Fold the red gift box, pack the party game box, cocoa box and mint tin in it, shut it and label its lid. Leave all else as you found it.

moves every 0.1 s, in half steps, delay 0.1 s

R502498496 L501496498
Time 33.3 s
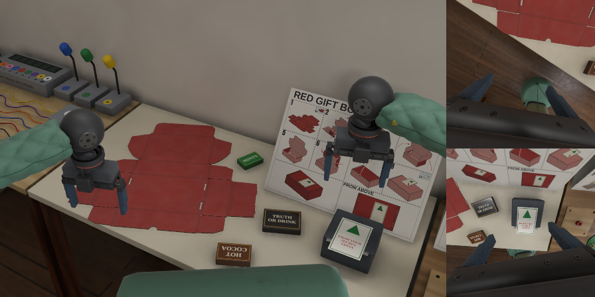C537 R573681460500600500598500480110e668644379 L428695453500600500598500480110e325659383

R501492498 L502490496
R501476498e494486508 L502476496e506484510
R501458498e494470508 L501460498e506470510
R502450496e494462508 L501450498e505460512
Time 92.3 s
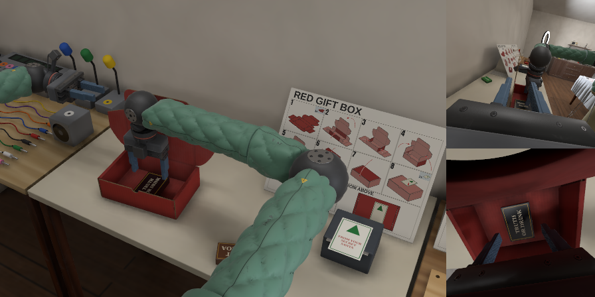C537 R449713511500600503594501467090e549653430 L412674545593503463463500407036e303648454

R579462420506476501506e588486441
R596496406504478500500e594500430
R598506401503480499507e597506420
R598512398498484499500
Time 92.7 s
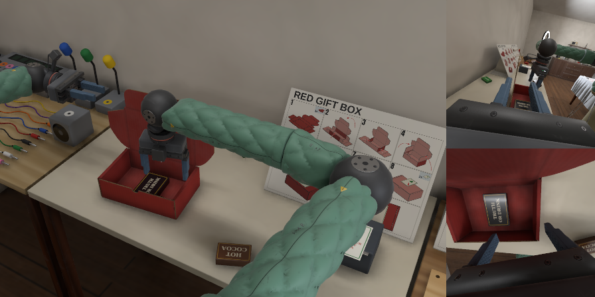C537 R465709494499600507598503483103e569650415 L412674545593503463463500407036e303648454

R596510397494488499506
R593510398492492498500
R597510395490494497500
R596510397492496498500
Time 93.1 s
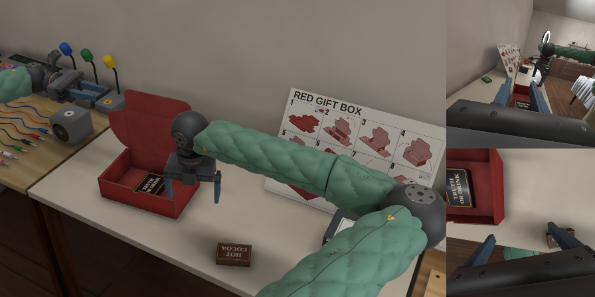C537 R485712473499600503599501489109e586652395 L412674545593503463463500407036e303648454

R593512402494498499500e567504400
R592524404e563506395
R579532415
R546526448
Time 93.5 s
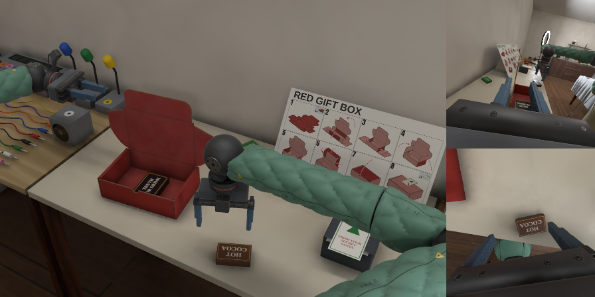C537 R503717454499600501600501490109e600653372 L413674545593503463463500407036e303648454

hold
hold
hold
R499496497
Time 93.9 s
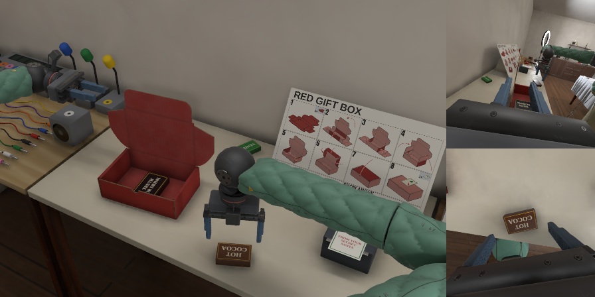C537 R505718452500600500600500490109e601653369 L413674545593503463463500407036e303648454

hold
hold
hold
R496498500
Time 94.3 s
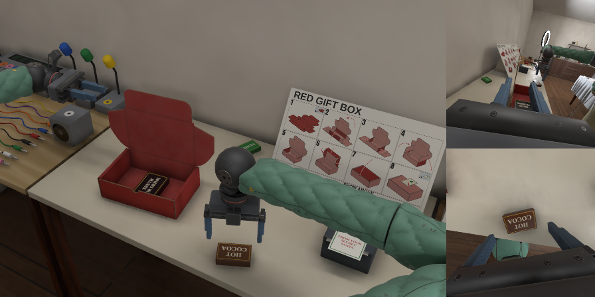C537 R505718451500600500600500490109e601653369 L413673545593503463463500407036e303648454

R495498502
hold
R496496498
hold
